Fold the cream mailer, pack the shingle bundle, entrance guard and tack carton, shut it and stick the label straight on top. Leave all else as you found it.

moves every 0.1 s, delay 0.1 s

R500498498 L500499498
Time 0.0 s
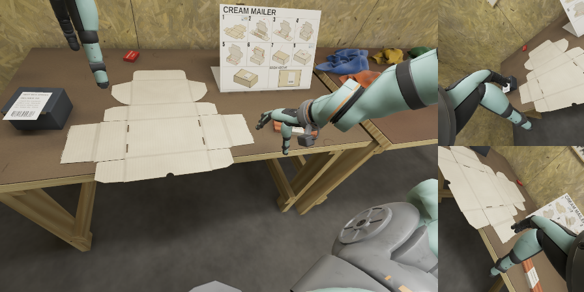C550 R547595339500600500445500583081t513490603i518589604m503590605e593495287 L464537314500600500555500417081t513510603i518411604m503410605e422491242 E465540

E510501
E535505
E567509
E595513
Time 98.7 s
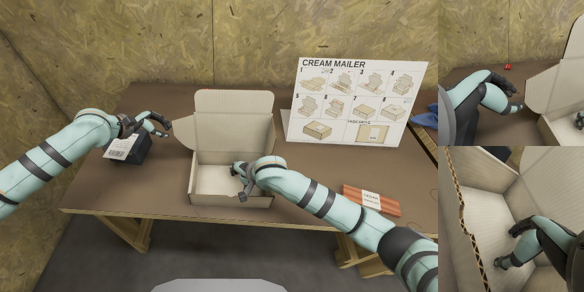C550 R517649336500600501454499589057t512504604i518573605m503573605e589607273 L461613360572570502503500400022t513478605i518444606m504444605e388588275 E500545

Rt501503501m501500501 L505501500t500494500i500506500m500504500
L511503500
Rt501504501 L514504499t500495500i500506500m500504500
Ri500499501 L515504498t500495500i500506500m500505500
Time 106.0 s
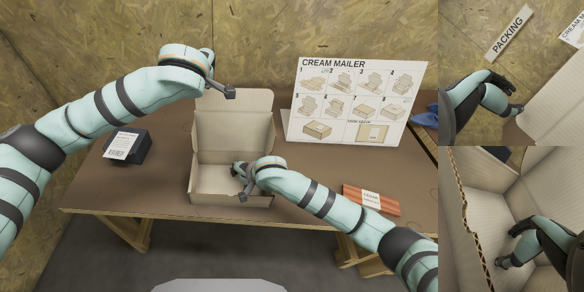C550 R517649336500600501454499589054t512505604i517570605m504572605e589607273 L495572366506588546487547413030t513482604i518439606m503439605e421569307 E500545

L501508499496500500500
L500517498492500501500
L499521497491500501500
L500520497491500501500t500498500i500505499m500503500
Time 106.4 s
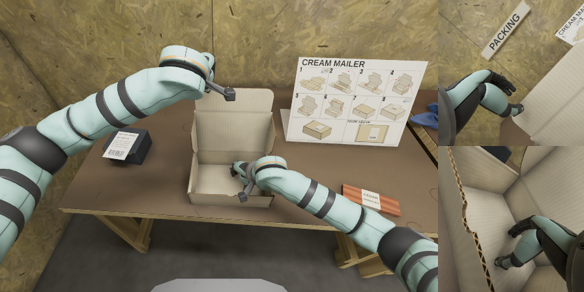C550 R517649336500600501454499589054t512505604i518570605m504572605e589607273 L494577365505592540487540409030t513482604i518439606m503439605e421571306 E500545

L501511498t500496500i500507499m500505500
Lt500496500m500505500
L500500501t500496500i500505500m500505500
Lt500496500i500504500m500505500
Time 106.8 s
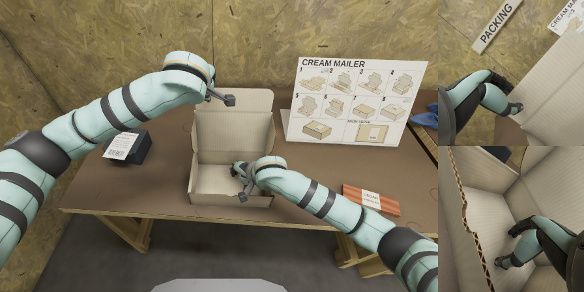C550 R517649336499600501454499589054t512505604i518570605m504572605e589607273 L495581364505594534486534407022t513479604i517445605m503444605e422572306 E500545

Lt500496500i500504500m500505500
Lt500496500i500504500m500505500
Lt500496500i500504500m500505500
Lt500496500i500504500m500506500
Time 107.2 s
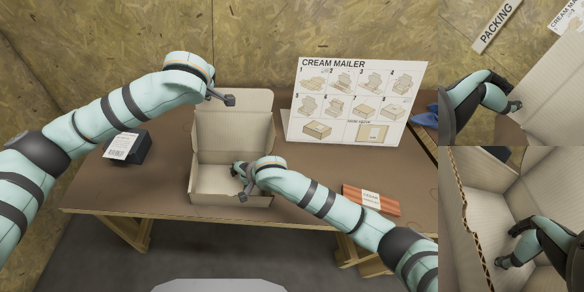C550 R517649336500600501454499589054t512505604i518570605m504572605e589607273 L494581364505594534486534407013t513475604i517450605m504449605e422572306 E500545

Lt500496500i500505500m500506500
Lt500496500i500505500m500506500
Lt500496500i500505500
Lt500497499i500502499m500501499
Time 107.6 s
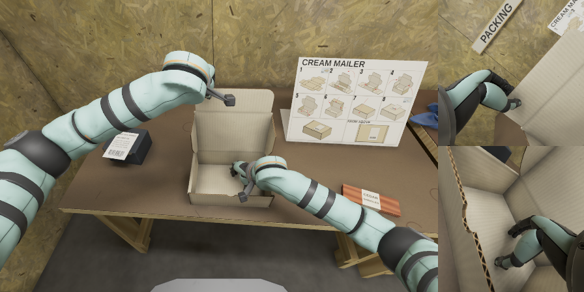C550 R517649336500600501454499589054t512505604i518570605m504572605e589607273 L494581364505594534486534407003t513471605i518454606m503456606e422572306 E500545

Lt501491497i500506497m500502498
Lt501485494i499510495m500503497
Lt501484494m500504498
L500499499t501484494i499509496m501505498
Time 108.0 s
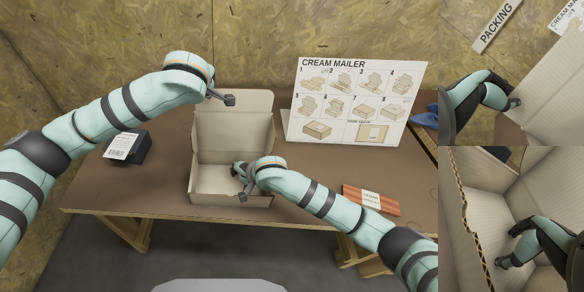C550 R517649336500600501454499589054t512505604i518570605m504572605e589607273 L494582364505594534486534407000t513469604i518456605m503457605e422572306 E500545

L499501489505500500500
L499504482511500499500
L499511494519499497500t501486495i499510496e488517489
L500520509526499496500e487519487
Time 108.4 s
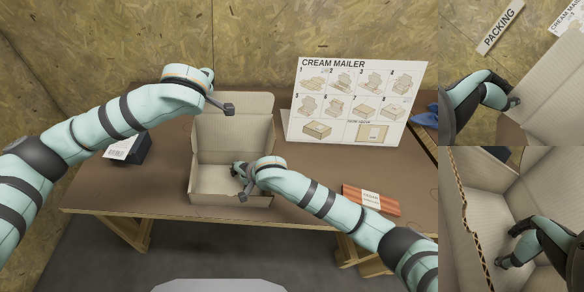C550 R517649337500600501454499589054t512505604i518570605m504573605e589607273 L494582360506589545488546412000t513467603i518455605m504457606e418577304 E500545

L500528514529500497500t501489496m500507496e490523485
L500534513530501497500e494526484
L500535508529501497500e498527485
L500534502526501497500e503527485
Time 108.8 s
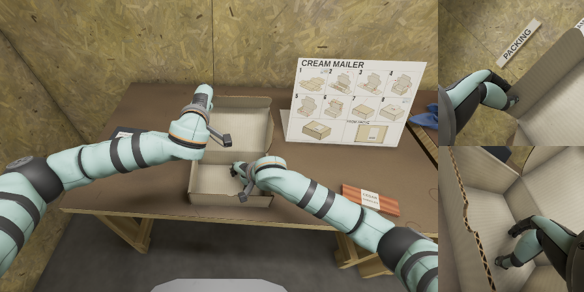C550 R517650337500600501454499589054t512505604i518571605m504573605e589607273 L494590366510565575492576436000t514463602i517453606m505454607e415584299 E500545

L500531496523501497500e506526485
L500525492519501498500t501490496m499509496e508521487
L500516494511501499500
L501505497t501487495i500510496m499508496
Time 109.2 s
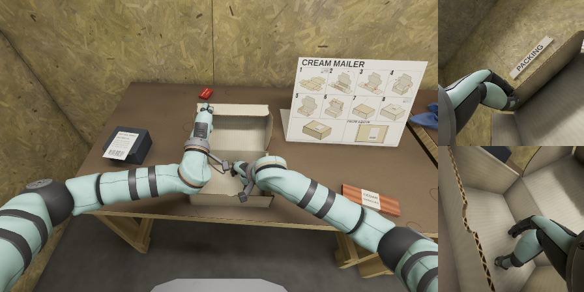C550 R517649337500600501454499589054t512505604i518570605m504573605e589607273 L494601364513532594495595468000t513466603i517455605m504454606e418595293 E500545

L500494495497500500500
L500485489493500501500
L500483485492500501500
L499483484492500501500
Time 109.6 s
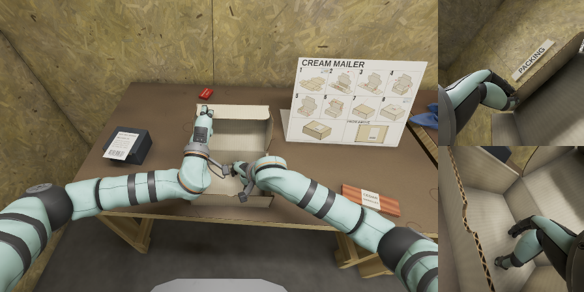C550 R517650337500600501454499589054t512505604i518570605m504573605e589607273 L494598361513536593495593465000t513466604i517455605m502455606e416595292 E500545

L499485483492500501500e493497499
L500487481492500501500e495499499
L500488480491500501500e497502497
L499489481492500501500t501490496i500507497m501505498e499504497
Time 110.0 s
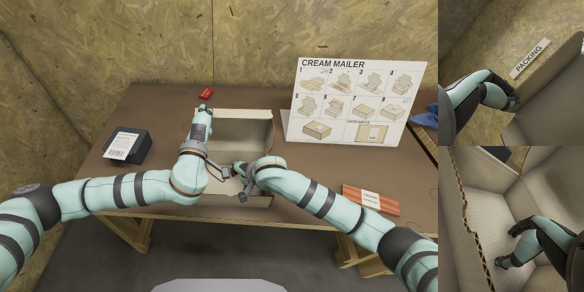C550 R517649337500600501454499589054t512505604i518570605m504572605e589607273 L494591351513548587493588452000t513466604i517455605m502455606e412594291 E500545

L500492488496500501500t500496499i500502499m501502499e500503498
L500497495t500501500i500499500m500499500e501502499
L500498498i500499500m500499500e501501499
L500497497t500502500i500498500m499498500e500501499
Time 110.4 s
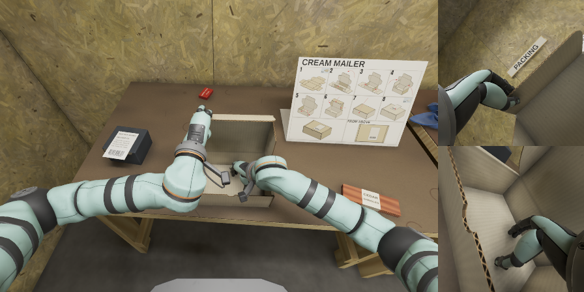C550 R517649337500600501454499589054t512505604i518570605m504572605e589607273 L493589346512553584492585448001t513467604i518453606m503454606e412595290 E500545

L497490486499500500500t500502500i500498500m500498500e499503496
L493484477496499500500t500506500i500494500m500493499e498506493
L483488484488498501500t500512500i500489500m500488499e495505492
L473496495479497502500t500512501i500489500m501488500e491503492
